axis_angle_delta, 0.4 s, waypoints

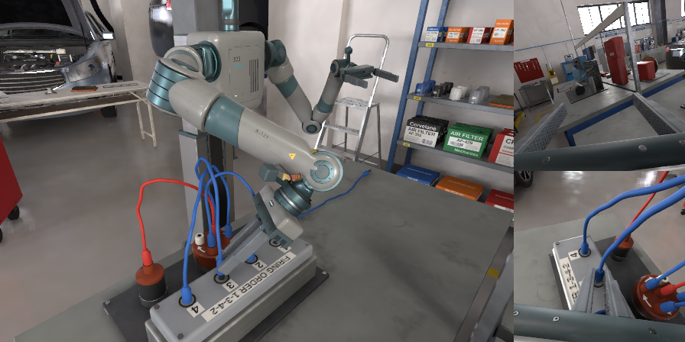R 581 -611 149, -45 -56 -70, -78 62 0, 16. L 552 270 379, 85 -52 -7, -52 -85 -10, 128. Base. Camera 913 -937 573, -55 71 -44, 79 62 1

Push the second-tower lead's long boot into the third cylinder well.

right position: 0.0 0.0 -1.5; rotation: -0.34 0.06 0.94 0.7; gripper: 0.0
left position: 0.0 0.1 0.0; rotation: 0.51 -0.80 0.32 0.1
base: 0.0 0.0 0.0
